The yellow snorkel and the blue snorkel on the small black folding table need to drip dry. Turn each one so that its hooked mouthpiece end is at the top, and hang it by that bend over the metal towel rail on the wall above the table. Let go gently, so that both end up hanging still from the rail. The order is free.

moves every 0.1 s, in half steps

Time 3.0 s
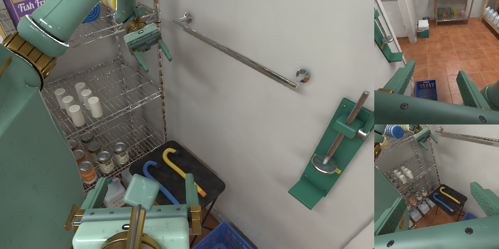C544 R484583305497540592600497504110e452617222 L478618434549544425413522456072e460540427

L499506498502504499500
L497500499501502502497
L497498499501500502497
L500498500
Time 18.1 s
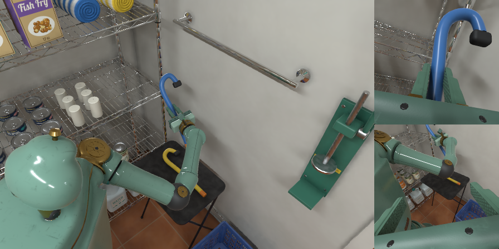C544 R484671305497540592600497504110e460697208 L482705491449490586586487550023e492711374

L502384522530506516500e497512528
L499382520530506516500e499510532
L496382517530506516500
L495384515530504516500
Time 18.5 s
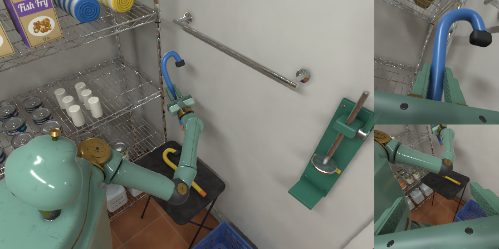C544 R484671305497540592600497504110e460697208 L482680495455466583589488543023e491713381

L495384515527504516500
L495384515527506516500
L494386513529506515500
L495398510526506514500
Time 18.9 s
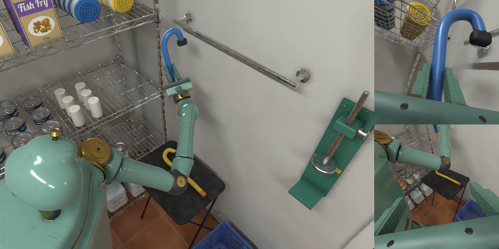C544 R484671305497540592600497504110e460697208 L482655499463445575592490538023e490716393

L497412509523504514500
L497434507518504510500e491500544
L496456505512502507500
L497476502
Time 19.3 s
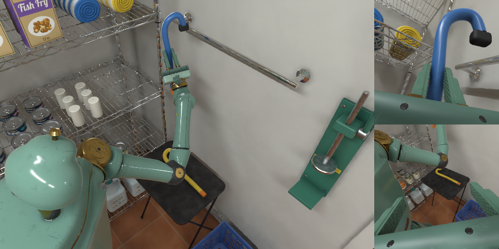C544 R484671305497540592600497504110e460697208 L481640500470433568593492535023e488716403

hold
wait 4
L497498499
hold
hold
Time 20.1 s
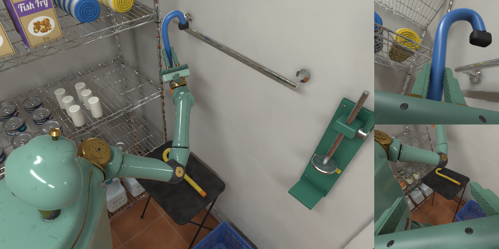C544 R484671305497540592600497504110e460697208 L481639500470432567594493535023e488715404

hold
L513498506502502499500
L531496511
L547494517502500496500
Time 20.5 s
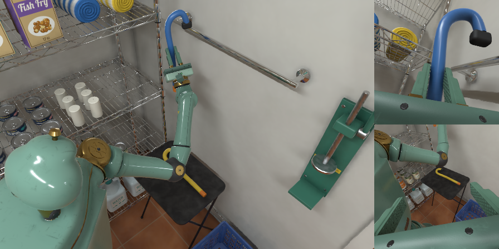C544 R484671305497540592600497504110e460697208 L485639502470432567594492534023e488714405

L558494520501500494500
L559494521
L558496520501502497500
L550508518502502496500
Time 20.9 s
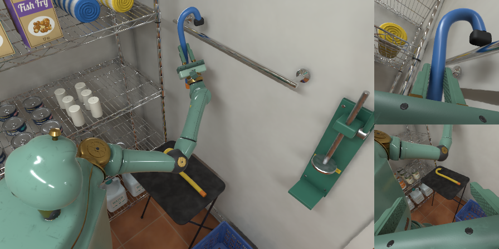C544 R484671305497540592600497504110e460697208 L499638506467433566593488534023e490708410

L540522514502500496500
L524534511501500494500
L510538505501502494500
L504538502502502496500
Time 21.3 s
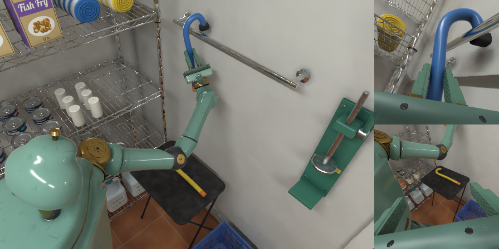C544 R484671305497540592600497504110e460697208 L503646508465433565593484533023e489708414

L503536501502500496500
L501530502
L498524501501500497500
L497512499501500497500
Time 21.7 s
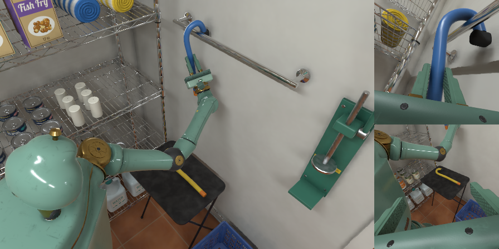C544 R484671305497540592600497504110e460697208 L504652508464433565593483533023e487710414

hold
L496498498
hold
hold
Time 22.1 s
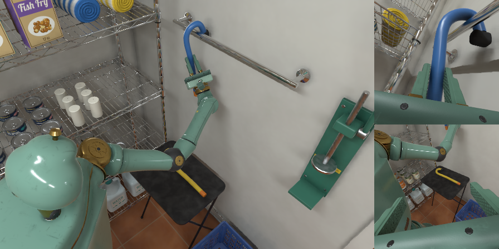C544 R484671305497540592600497504110e460697208 L504653508464433565593482533023e487711414

L494502499502500496500
L494506499502498496500
L494506499
L497498499500500500500
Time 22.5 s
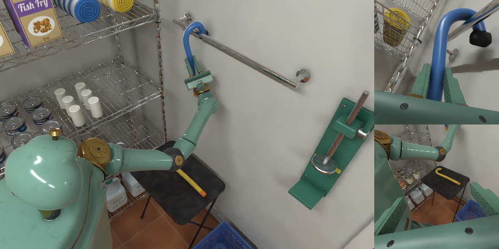C544 R484671305497540592600497504110e460697208 L504654508463433565592482534023e487711415

L496496498501500497500
hold
hold
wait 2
L496498500502500499510
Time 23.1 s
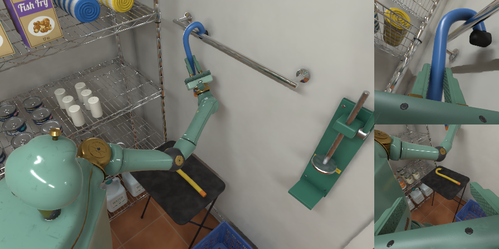C544 R484671305497540592600497504110e460697208 L504654508463434565592481534023e487711414

L494498499503500498508
hold
hold
L500500500499500498500
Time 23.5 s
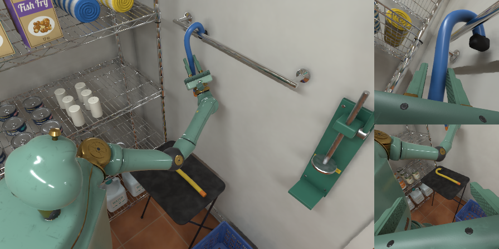C544 R484671305497540592600497504110e460697208 L503653508462433564592480534031e487711415

hold
hold
L497500499500500500513
L500500500499500503500
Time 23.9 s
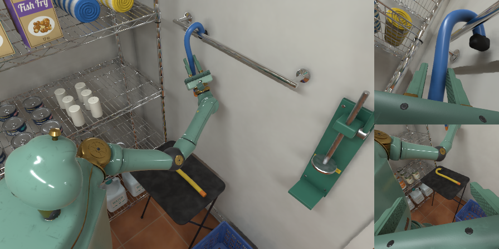C544 R484671305497540592600497504110e460697208 L503654508462433564592480534042e487711415

L503502498498500504504
L508506483
L513512468500500500503
L517520453
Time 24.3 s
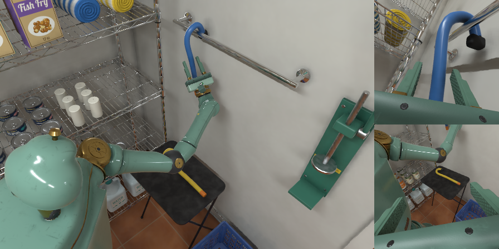C544 R484671305497540592600497504110e460697208 L505655505463433565592482534049e487712411

L514528444499498498503
L494548442492498495500
L474570445486498493500
L462586448481496489500e491532416
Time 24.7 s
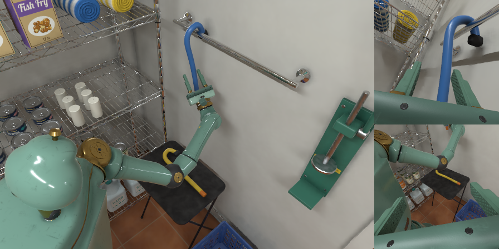C544 R484671305497540592600497505110e460697208 L505666493461438568592481536052e486719398

L459594455478496488504e491524416
L464602463472496487500
L471604474470494484500
L479604483467494483500
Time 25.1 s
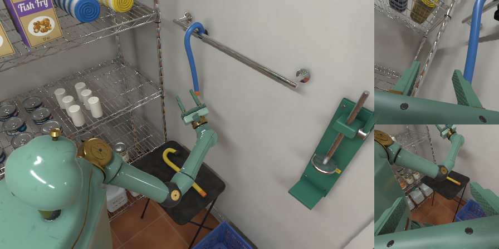C544 R484671305497540592600497505110e460697208 L497687485454457577589480542056e484723382

L485604488466494481503
L489602490465494482500e512478471
L490600492466494484500e513478475
L490600492466496484500e510480482
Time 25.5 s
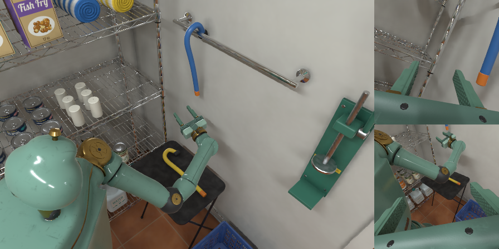C544 R484671305497540592600497504110e460697208 L495710482447483583585481550059e486720375

L492600491466496481504e510484486
L492600488466494481500e511484491
L492602488465494482500e509484496
L492600488466496484500e509484499
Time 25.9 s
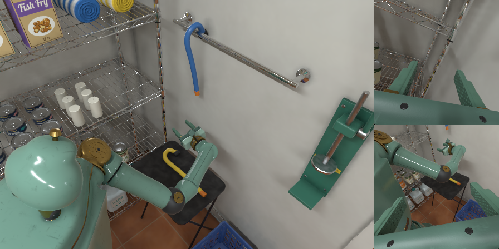C544 R484671305497540592600497504110e460697208 L493732480444511582581484557063e488717373

L490600488465496482503
L491600487465496482500
L494598487466496484500
L493600485465496482500
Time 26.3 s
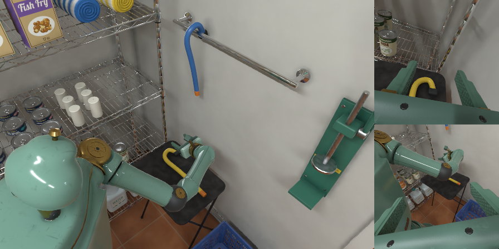C544 R484671305497540592600497504110e460697208 L491754477444538574577490563066e489715375

L493598485466496481503
L495600484467496483500e508494531
L496600486469496485500
L497600488474496486500
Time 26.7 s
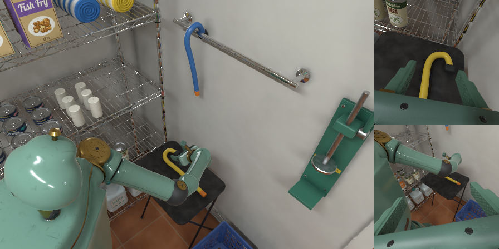C544 R484671305497540592600497504110e460697208 L490776474448560560574497567069e490714381

L496596491481498489500
L497586495487500494500
L498578497492500495500
L499558498
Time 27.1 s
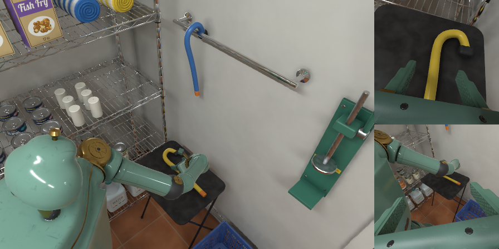C544 R484671305497540592600497504110e460697208 L490796473451569553573500568069e486721390

L500540500499500498500
L500520500
hold
hold
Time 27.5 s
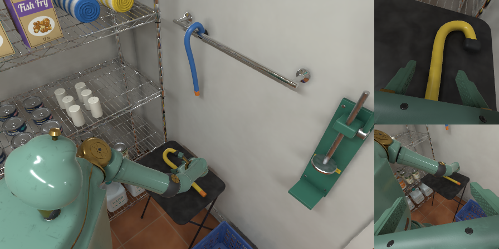C544 R484671305497540592600497504110e460697208 L490802473451569553573500568069e483724394

hold
hold
L501498502
L503498501
hold
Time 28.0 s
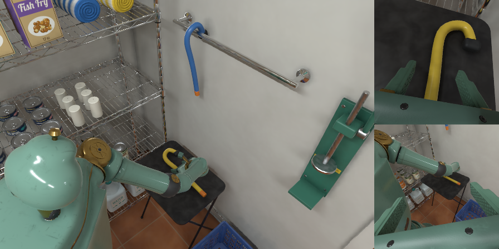C544 R484671305497540592600497504110e460697208 L490801473451569553573500568069e483724394

hold
hold
L500510500
L500520500500502500494
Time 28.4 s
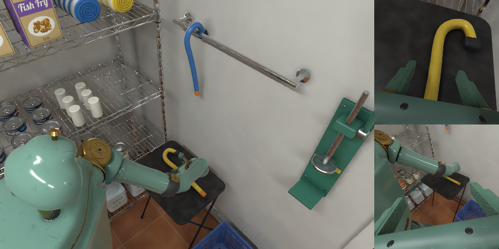C544 R484671305497540592600497504110e460697208 L491803473451569553573500568067e483724395

L498524501
L498524501500500500492
L500522500
L498518501
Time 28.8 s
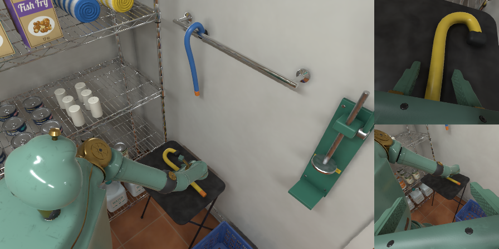C544 R484671305497540592600497504110e460697208 L490808473451569553574500568055e480727399

L500510500
hold
hold
L498500501500500500460
L500500500500500500460
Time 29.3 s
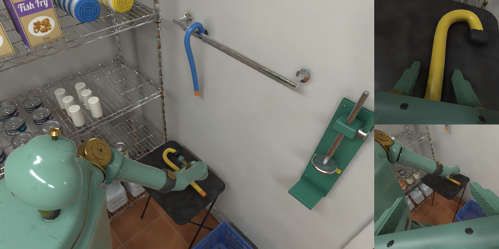C544 R484671305497540592600497504110e460697208 L490809473451569553574500568043e479727401

L500500500500500500460
L500498500499502498490
L498498501499500498490
L500500500500500500490
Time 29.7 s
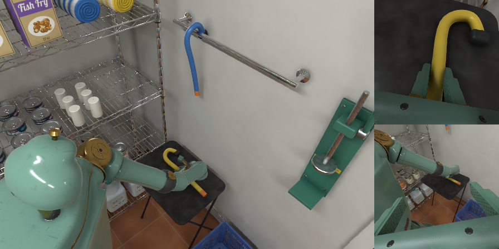C544 R484671305497540592600497504110e460697208 L490809473452570553574500567023e479727400

hold
hold
hold
hold
L500482500
